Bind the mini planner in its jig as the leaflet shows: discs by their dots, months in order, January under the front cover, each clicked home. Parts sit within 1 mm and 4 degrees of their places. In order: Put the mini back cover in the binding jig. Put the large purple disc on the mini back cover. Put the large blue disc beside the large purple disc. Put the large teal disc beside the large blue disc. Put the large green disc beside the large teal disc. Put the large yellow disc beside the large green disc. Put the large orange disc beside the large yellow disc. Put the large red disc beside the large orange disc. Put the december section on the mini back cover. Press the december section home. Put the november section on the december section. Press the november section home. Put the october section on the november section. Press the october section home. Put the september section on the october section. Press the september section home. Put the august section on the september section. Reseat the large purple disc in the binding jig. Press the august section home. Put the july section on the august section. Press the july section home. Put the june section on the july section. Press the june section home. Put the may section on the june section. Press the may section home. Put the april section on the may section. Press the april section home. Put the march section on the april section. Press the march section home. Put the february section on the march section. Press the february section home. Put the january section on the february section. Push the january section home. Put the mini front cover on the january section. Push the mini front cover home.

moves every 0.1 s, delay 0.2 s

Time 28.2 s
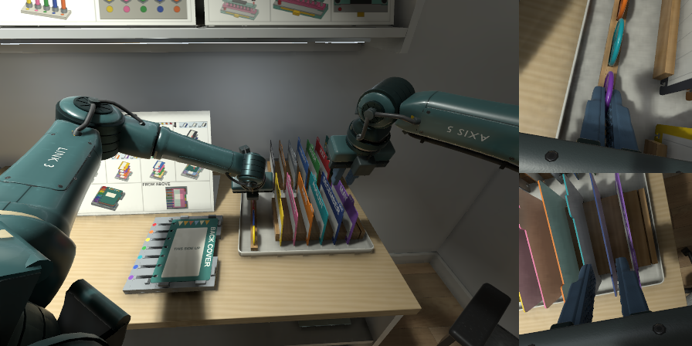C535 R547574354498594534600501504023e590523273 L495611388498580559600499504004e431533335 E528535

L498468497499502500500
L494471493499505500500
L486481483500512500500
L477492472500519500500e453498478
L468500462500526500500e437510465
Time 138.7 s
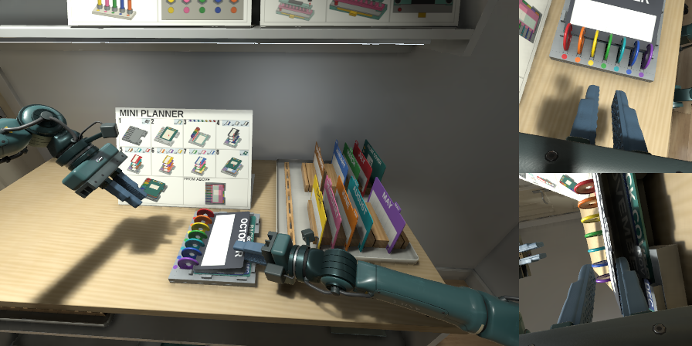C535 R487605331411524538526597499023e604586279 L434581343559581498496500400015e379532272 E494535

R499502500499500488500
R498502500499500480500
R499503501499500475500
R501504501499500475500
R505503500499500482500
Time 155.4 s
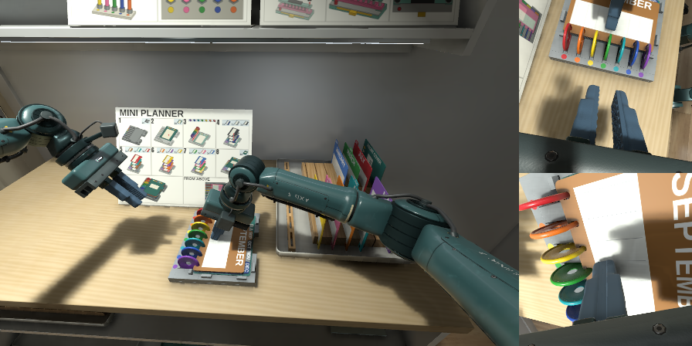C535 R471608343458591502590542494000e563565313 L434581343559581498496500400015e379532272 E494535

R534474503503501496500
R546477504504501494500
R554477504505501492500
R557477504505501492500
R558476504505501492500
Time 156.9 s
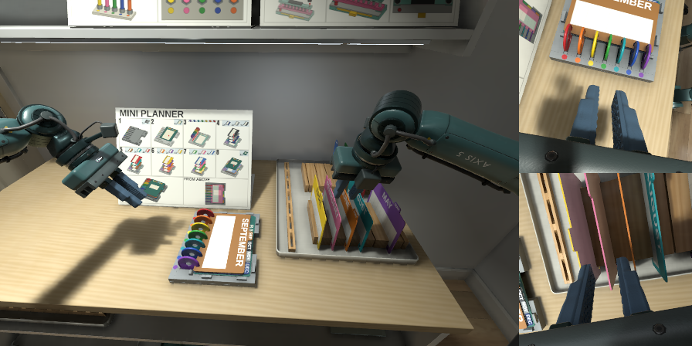C535 R556579347498595532600504495024e617544288 L434581343559581498496500400015e379532272 E494535

R511500501501501498500
R504500500
hold
hold
hold
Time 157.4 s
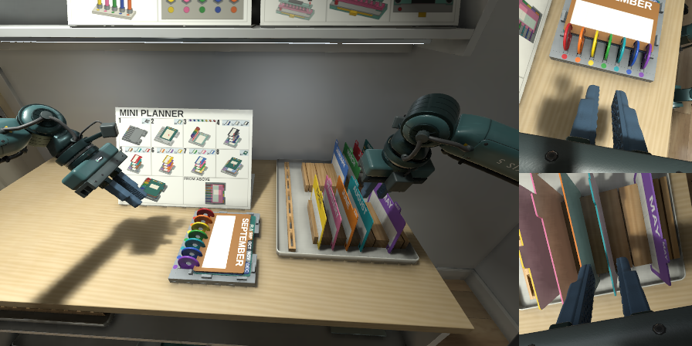C535 R563579347502594534600500494024e620544284 L434581343559581498496500400015e379532272 E494535

R499507501
R499514501
R500519501
R500522501
R500522500
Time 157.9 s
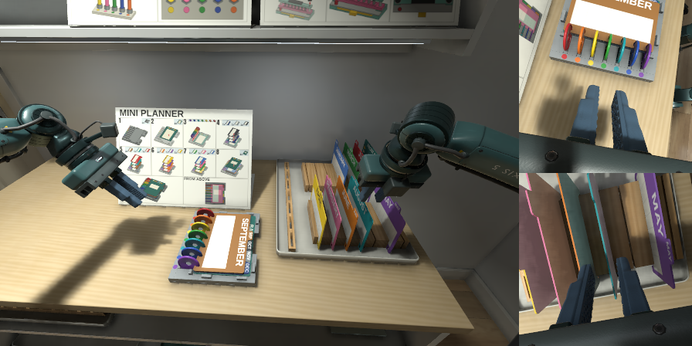C535 R563584348502594534600500494024e620545284 L434581343559581498496500400015e379532272 E494535

R500520500
R500514500
R500508500
hold
hold
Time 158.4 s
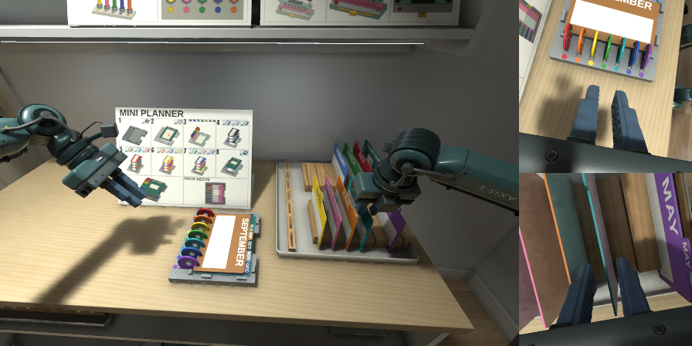C535 R563593348502594534600500494024e621548283 L434581343559581498496500400015e379532272 E494535

R500500500500500500476
hold
hold
hold
hold
hold
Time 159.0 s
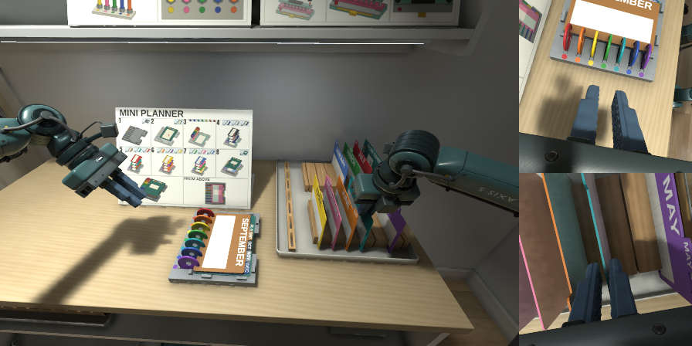C535 R563593348502594534600500494002e621548283 L434581343559581498496500400015e379532272 E494535

hold
hold
R499490500
R499479500
R497466499500500499500
R495457497500500498500
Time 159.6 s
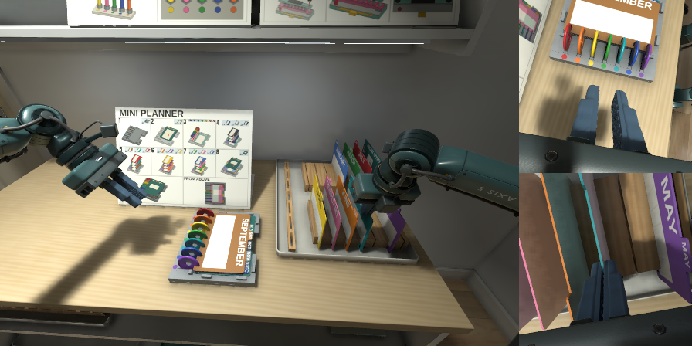C535 R563590348503594534600500494001e620547283 L434581343559581498496500400015e379532272 E494535

R492449495500500497500
R489446492500500495500e488479518
R482448490501500497500e485475519 Le500500500
R475456489501500501500e485479517
R467477489501500510500e489490511
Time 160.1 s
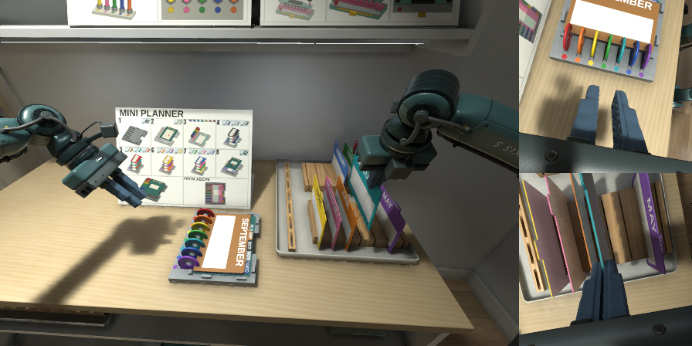C535 R559565345508594534600494494001e615538291 L434581343559581498496500400015e379532272 E494535

R460499491501500518500
R456515491501499524500
R453523492501499527500
R451526492501500528500
R451527492502500528500
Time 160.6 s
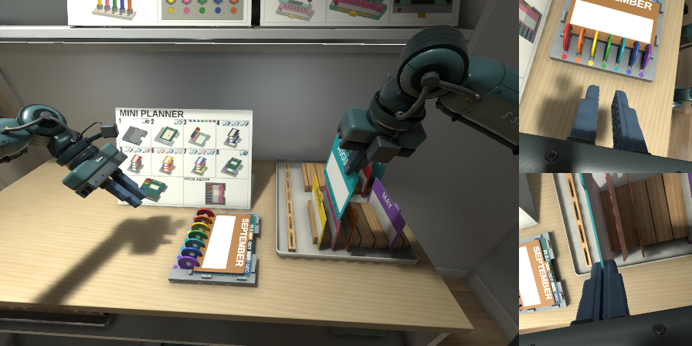C535 R538560339481591536597522495001e613541293 L434581343559581498496500400015e379532272 E494535

R451529491502500528500
R450529491502500529500
R449529491502499529500
R449530491502499528500e492538494
R451531492502500528500
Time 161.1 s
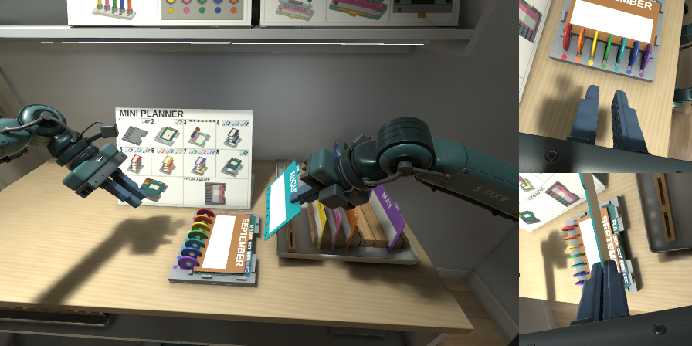C535 R511575335438569538573568495001e614558289 L434581343559581498496500400015e379532272 E494535

R455532492501500527500
R466530493501499524500
R478526494502500519500
R489519496502500512500
R496510498501500506500
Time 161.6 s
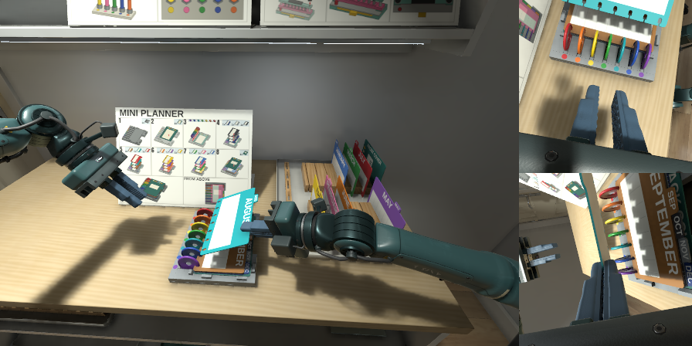C535 R489591331413532539534594497001e606581282 L434581343559581498496500400015e379532272 E494535

R500504500
hold
R500501500
hold
hold
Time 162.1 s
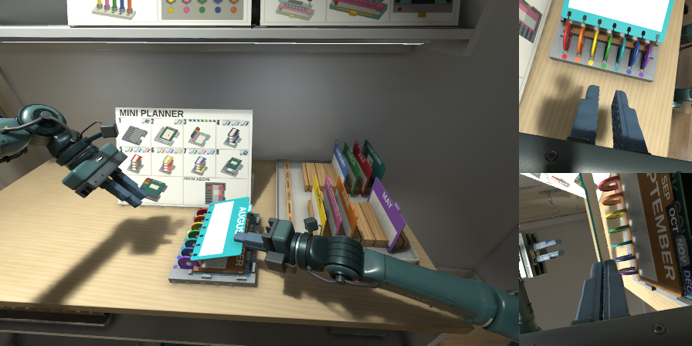C535 R487595330411524539526597498001e605584280 L434581343559581498496500400015e379532272 E494535

R500501501
R500503501
R500505500
R500506500499500500500
R500509500
R500513500
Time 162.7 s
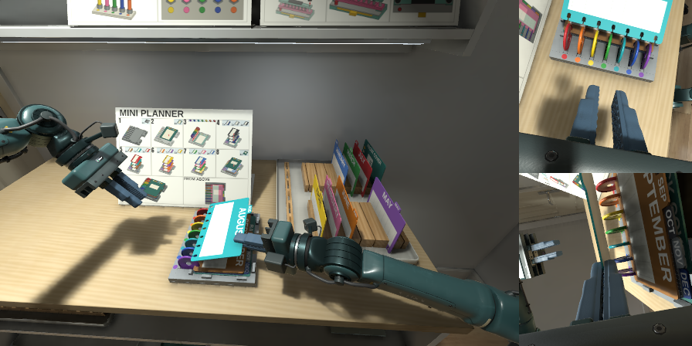C535 R487597330411524539526597498001e605585280 L434581343559581498496500400015e379532272 E494535

R500515500
R500517499
R499516499
R498512500500500496522
R498508500500499496500
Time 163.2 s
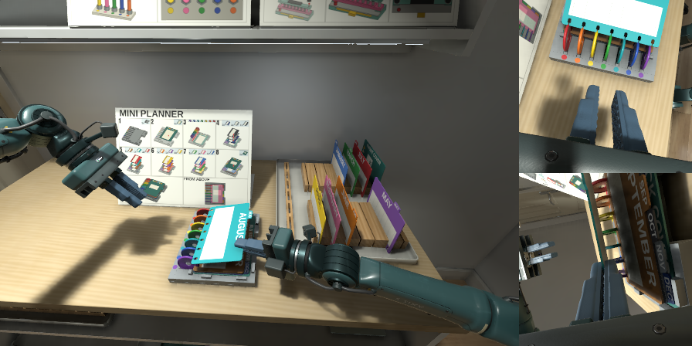C535 R487602331411522539523597498002e605586278 L434581343559581498496500400015e379532273 E494535

hold
R500500501500500498500
hold
hold
hold
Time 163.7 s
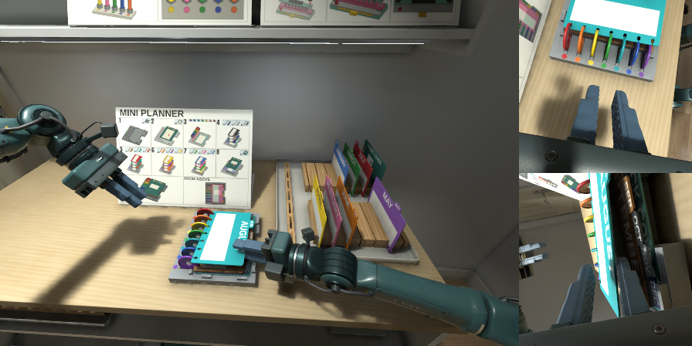C535 R487604331411524539525597498023e604586279 L434581343559581498496500400015e379532272 E494535

R500500500500500497500e500498503
R500501500500500494500e499496506
R499502500499500485500
R499504500499500476500
R500504500499500474500e486487527
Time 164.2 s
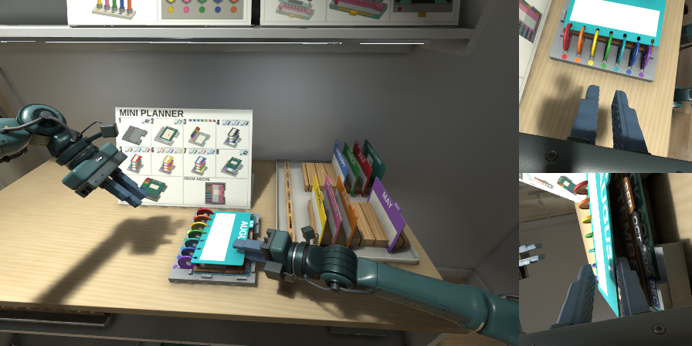C535 R487604331415535538537593497023e603584281 L434581343559581498496500400015e379532272 E494535

R502503500499500478500
R506501500499500486500
R510501499
R512501499
R511499499
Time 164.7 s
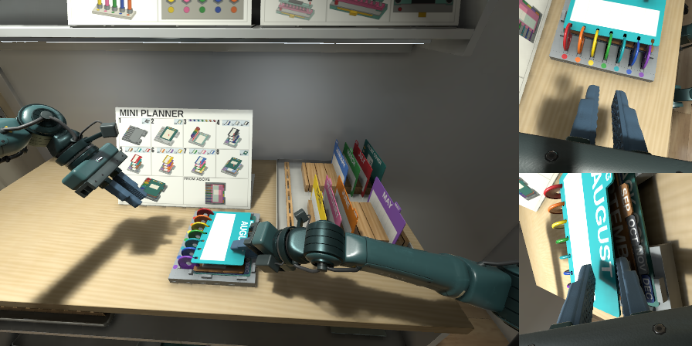C535 R488606330430561537564576496023e600579290 L434581343559581498496500400015e379532272 E494535

R507492500
R503485502499499498500
R498486506496497494500
R495491511492494489500
R493497518487491483500
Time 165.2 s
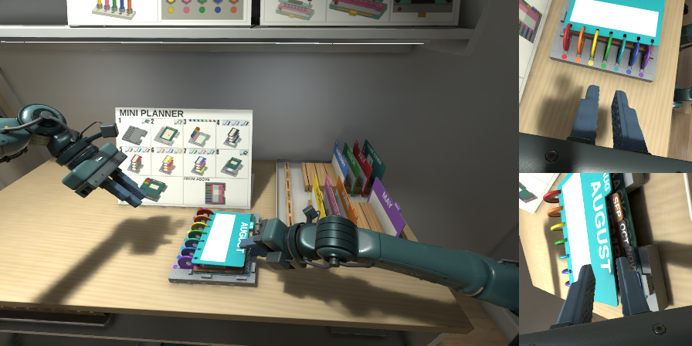C535 R492601331431563536566575496023e601575292 L434581343559581498496500400015e379532272 E494535

R492500520484489479477
R493500518485490480500
R494499514488491483500
R497499509493495489500
R499499504497498495500
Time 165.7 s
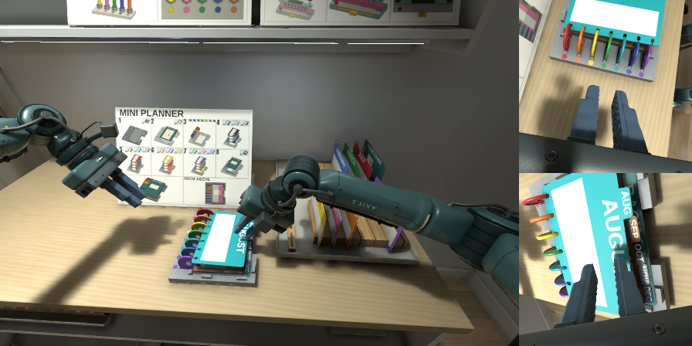C535 R488600340452587507587549494010e582563309 L434581343559581498496500400015e379532272 E494535

hold
hold
hold
L505503496
L512507491
